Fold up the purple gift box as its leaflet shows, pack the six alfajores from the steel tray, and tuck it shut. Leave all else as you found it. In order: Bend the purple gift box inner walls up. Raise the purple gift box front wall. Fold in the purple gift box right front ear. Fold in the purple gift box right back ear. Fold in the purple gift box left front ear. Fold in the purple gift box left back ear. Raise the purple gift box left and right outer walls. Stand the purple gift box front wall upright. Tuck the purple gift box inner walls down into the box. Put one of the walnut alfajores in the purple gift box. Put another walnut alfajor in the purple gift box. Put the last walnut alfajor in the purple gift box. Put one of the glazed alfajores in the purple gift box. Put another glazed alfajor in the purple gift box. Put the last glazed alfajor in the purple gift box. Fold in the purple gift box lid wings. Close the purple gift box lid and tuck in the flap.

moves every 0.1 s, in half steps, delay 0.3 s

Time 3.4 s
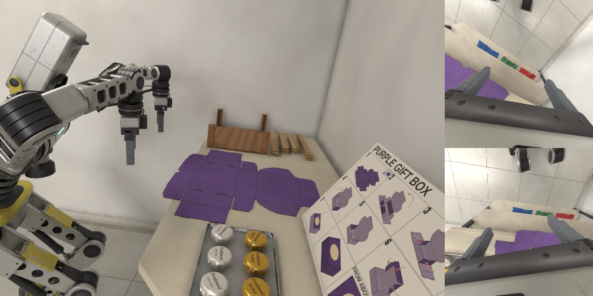C521 R442586443500600500476500597110e416543377 L445589528500600500475500597110e389546572

hold
R500498500 L500498500
R500490500e500490500 L500490500e500490500
R500480500e500480500 L500480500e500480500
R500472500e500470500 L500470500e500470500
R500464500e500464500 L500464500e500464500
R500456500e500458500 L500456500e500458500
R500448500e498456501 L500448500e500454497
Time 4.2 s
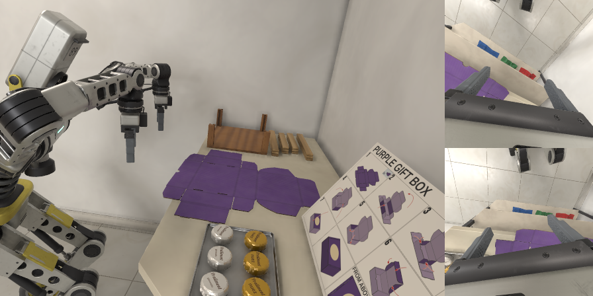C521 R442584443500600500476500597110e416541377 L445587529500600500475500597110e389543572

R500450500e498456501 L500450500e500456497
R500458500e500458500 L500458500e500460500
R500460500e500460500 L500462500e500460500
R500462500e500462500 L500464500e500460500
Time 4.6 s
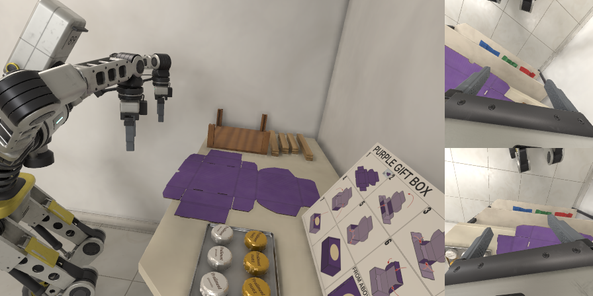C521 R442573443500600500476500597110e415530377 L445576529500600500475500597110e389532571

R500460500e500462500 L500460500e500460500
R500462500e500460500 L500462500e500460500
R500460500e500460500 L500460500e500460500
R500460500e500460500 L500460500e500460500
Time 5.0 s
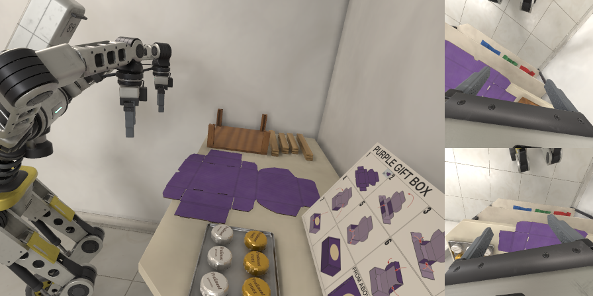C521 R442565443500600500476500597110e415523377 L445568529500600500475500597110e389526571

R500462500e500460500 L500460500e501462502
R500460500e500460500 L500460500e500460500
R500460500e500460500 L500462500e500460500
R500460500e500460500 L500460500e500460500
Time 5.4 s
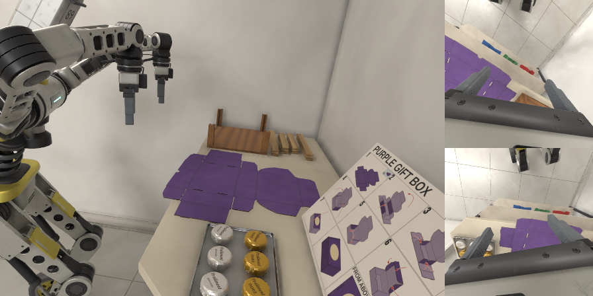C521 R442555443500600500476500597110e415512377 L445558529500600500475500597110e389515571

R500462500e500460500 L500462500e500460500
R500460500e500460500 L500460500e500460500
R500460500e500460500 L500460500e500460500
R500460500e500460500 L500460500e500460500
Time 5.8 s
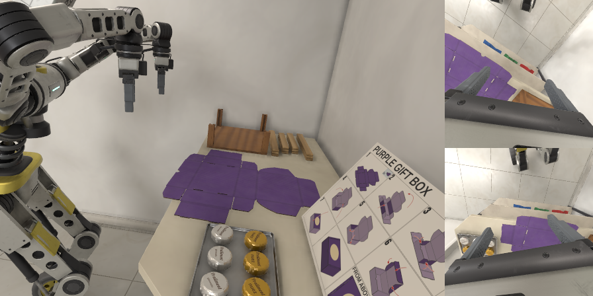C521 R442548443500600500476500597110e415505377 L445550529500600500475500597110e389508571

R500462500e500460500 L500462500e500460500
R500462500e500460500 L500462500e500460500
R500460500e500460500 L500460500e500460500
R500460500e500460500 L500458500e500460500
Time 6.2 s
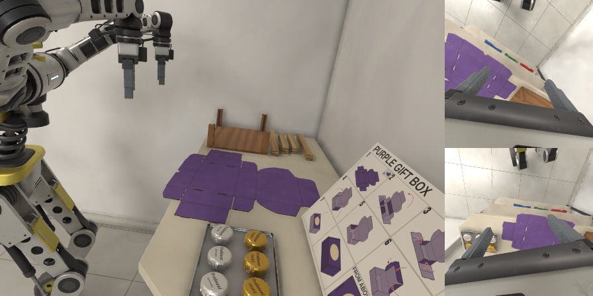C521 R442538443500600500476500597110e415495377 L445541529500600500475500597110e389497571

R500460500e500460500 L500460500e500460500
R500466500e502462499 L500466500e501462502
R500474500e503466498 L500474500e501466504
R500484500e502478499 L500484500e500478503
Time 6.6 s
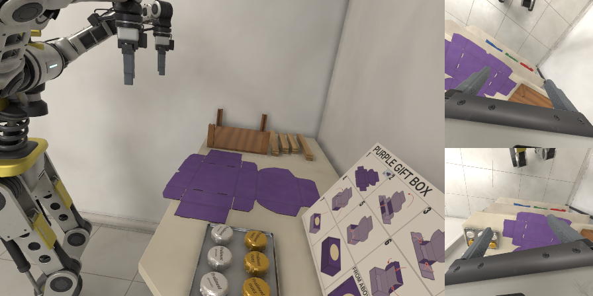C521 R442530443500600500476500597110e415488377 L445533529500600500475500597110e389491571

hold
hold
hold
hold
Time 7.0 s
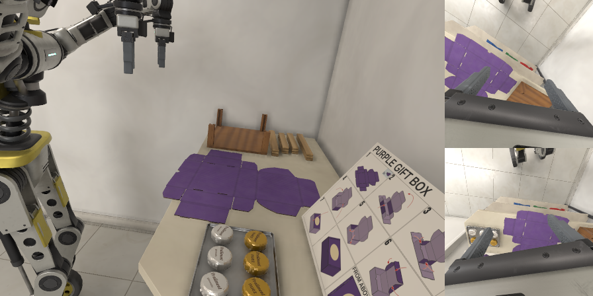C521 R442524443500600500476500597110e416481377 L445527529500600500475500597110e389484572

hold
B500500501
B500500509
B500500525
B500500542
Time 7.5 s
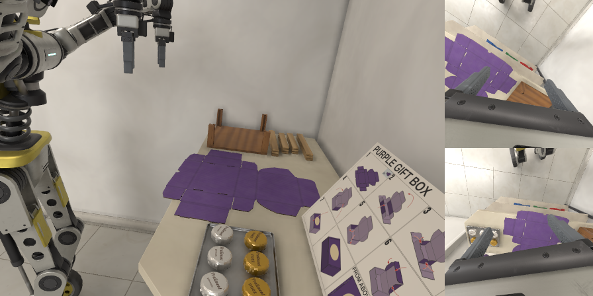C521 R442524443500600500476500597110e416481377 L445527529500600500475500597110e389484572

R501500504 L498500504 B500500556
B500500563
B500500565
B500500561
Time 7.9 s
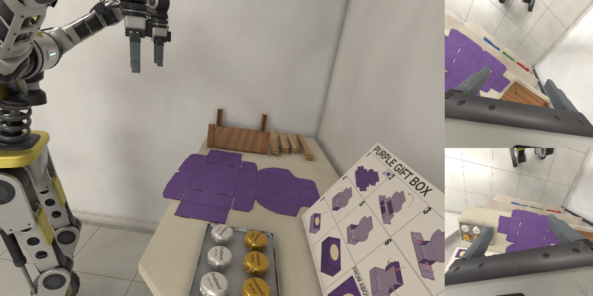C521 R444524455500600500465500594110e426481386 L438527540500600500464500593110e377484576

B500500552
B500500538
B500500521
R500500497 B504500506
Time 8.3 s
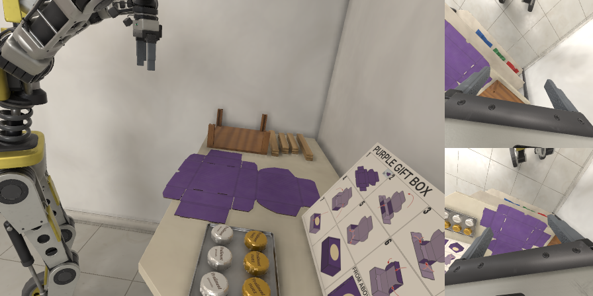C521 R445524473500600500448500586110e440481402 L423527556500600500448500585110e357484581

L503500498 B516500499
B531500498
B545500499
R505502504 B552500500
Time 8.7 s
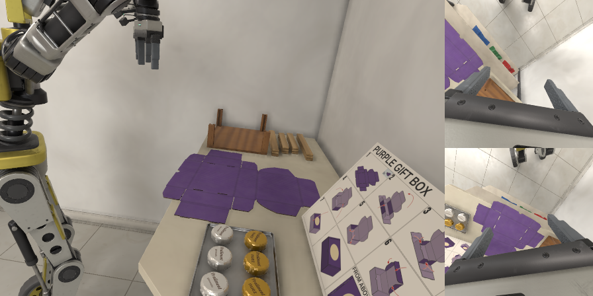C521 R446524478500600500445500584110e445481407 L422527559500600500445500583110e355484582

B552500500
L499498498 B546500500
B534500500
B517500500
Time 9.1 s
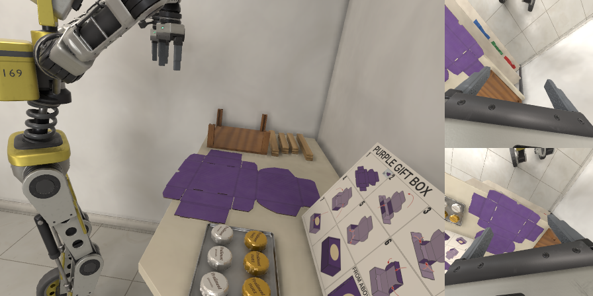C521 R465524490500600500445500584110e462481418 L441527571500600500445500584110e373484594

B504500497
B498500488
B498500475
B499500462
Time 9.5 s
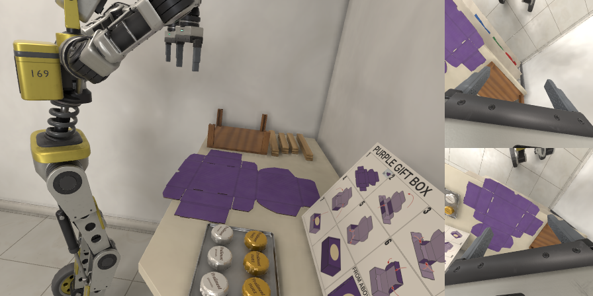C521 R473524495500600500446500584110e470481423 L449527577500600500445500584110e381484599

R503500498 L504502499 B500500451
L500500497 B501500442
B501500435
L502500499 B500500429
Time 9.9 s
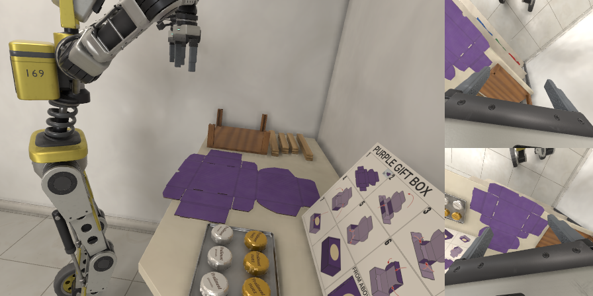C521 R472524483500600500455500589110e462481413 L457527567500600500454500589110e392484597

B500500425
R499500498 B500500423
B500500424
B500500427
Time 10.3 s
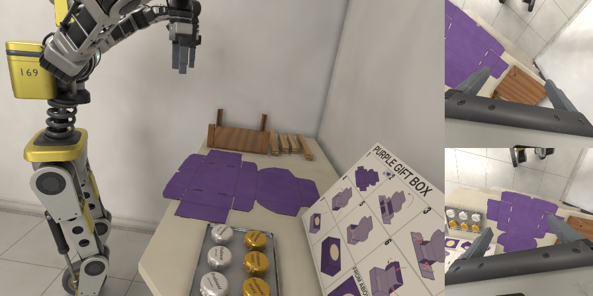C521 R469524462500600500474500597110e444481395 L472527547500600500474500597110e415484590

B500500432
B500500438
B500500447
B500500457
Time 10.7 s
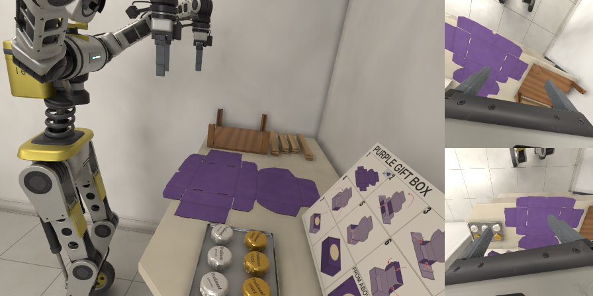C521 R461524441500600500496500600110e422481382 L483527524500600500496500600110e436484578

L500500503 B500500469
R501500502 B500500481
hold
R502500503 L500500503
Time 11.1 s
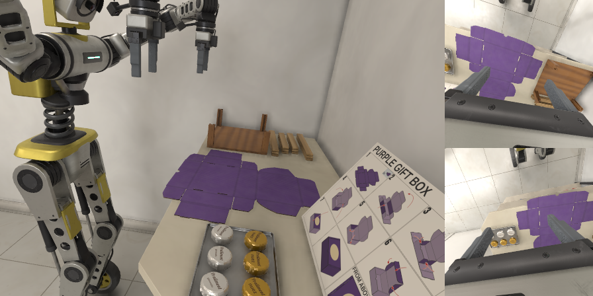C521 R454524429500600500510500599110e407481376 L486527508500600500510500600110e448484568

hold
hold
hold
R511524515518526519492 L509510506500500497495
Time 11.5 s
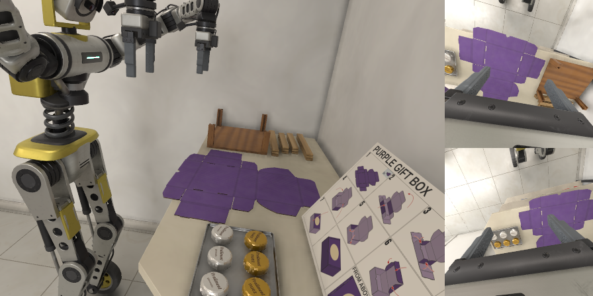C521 R453524429500600500511500599110e406481376 L486527507500600500511500599110e449484568

R521546529537552535484 L520522510499500496489
R529552533542562541500 L525528511498500494500
R529548531539564544492e527536493 L523526511500502493495
R531544529536566546500e524534495 L520522510500502493500
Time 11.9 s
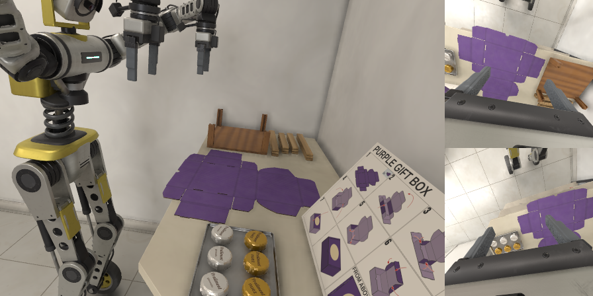C521 R454528431491599510524492597094e407482376 L487528508502600500511500599099e449484568

R534540527533566545492e521540492 L523522511500500493494
R538538525531566547500e517542490 L524526512498500494500
R541534522530564548492e513540491 L523526511498500494495
R541528520530564548500e510540490 L521524512500500493500
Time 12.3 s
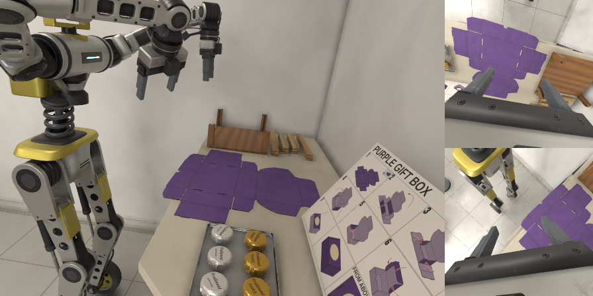C521 R462539438473582550576486564078e415493374 L493535511507600499512500599088e450487571

R543524518531564549491e506540488 L521522512500502493495
R545520514530562552500e502536489 L521524512500502493500
R547518510530560552492 L523526511500500493494
R550512508530560552500 L523524511500500493500
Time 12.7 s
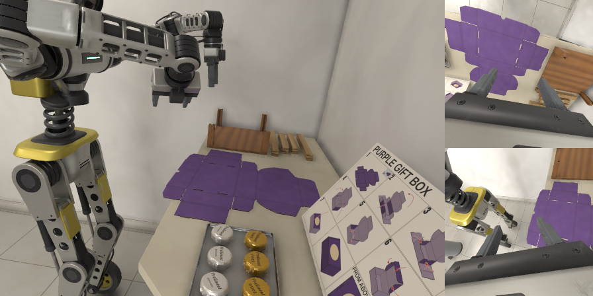C521 R470545442477561575597506525061e417499372 L498539513511599499512500599078e450490572

R551508503531560554492 L523522511498500494495
R552506500533558555500 L523524511498500494500
R554504496534556557492 L522524514500500493495
R553504491534554557500e491520491 L521524512499502491500
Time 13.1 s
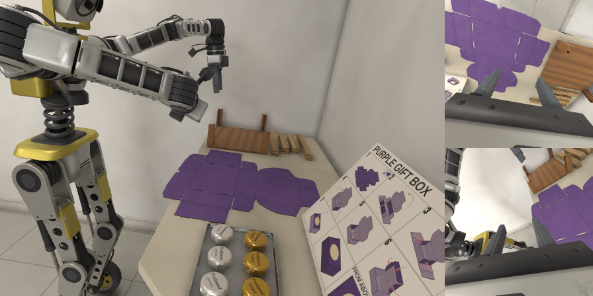C521 R481548444497536593589543487045e418507370 L502545515516599498513500599067e450492574

R551504485535552559492e490512493 L523524511500502493494
R550506484536550560500 L523524511498500494500
R550510481536548560492 L523524511498500494494
R546514482536548560500 L522524514500500493500
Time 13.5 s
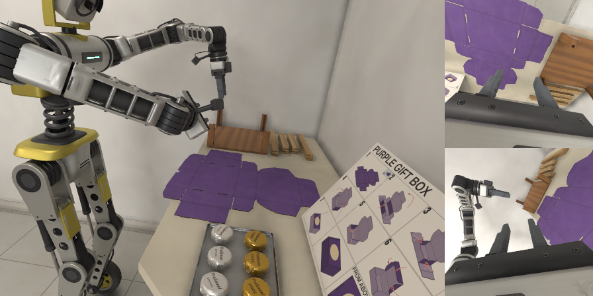C521 R494549443530514594546585473029e415514367 L508551518522597497513500599056e451496576

R542518482536546563491 L523524511500500493495
R537524483535544566500 L523524511499500491500e501506504
R534530483535542566494 L524526512499502491494
R529534486534542567500 L524526512500502493500
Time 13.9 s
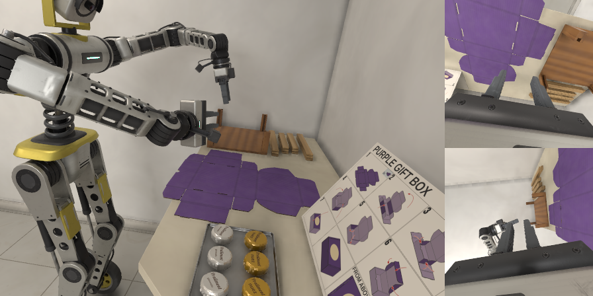C521 R504552439556510582494599491012e413517366 L513556521527596496513500599045e451499578

R526538491532542568495 L525528514500500493493
R523542494531542567500 L527528513499500491500
R518548494529544568500 L527528513499500491493
R515548497526548567500 L527528513499500491500
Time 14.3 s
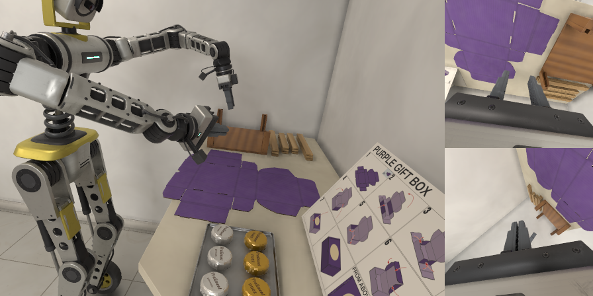C521 R510560436572524565449582525000e414517366 L518562523532594495514500599032e452502579

R515546497522550565500 L528530515499502491493
R516544491520556562500 L529530516499502491500
R520540490518560559500e544502530 L529532516499500491493
R521536485514566554500 L529532516499500491500
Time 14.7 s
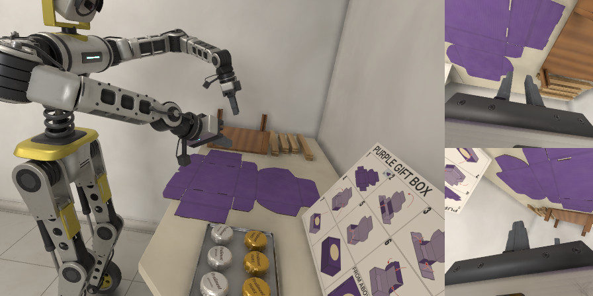C521 R514570435573550547432542561000e418523368 L524568526538592494515500599018e452506580

R519528482512572548500 L529530513499502491496
R515522479511578539500 L528530515499502491500e505510496
R509522479509578533500 L527532513499500491495e505512496
R508534480507570527500 L527544510500500493500
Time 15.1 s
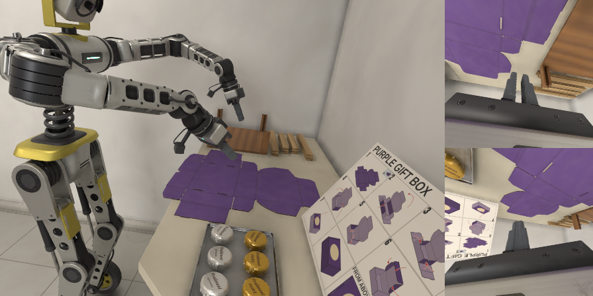C521 R518577433565572524454512588000e425523374 L530574529544590493515500599004e453509580

R508552484505558521500 L526564506499500496500
R512572489503534510500 L524578502
R515584494500512503500e518534529 L520584500500500497500
R516590496500502500500 L518588497
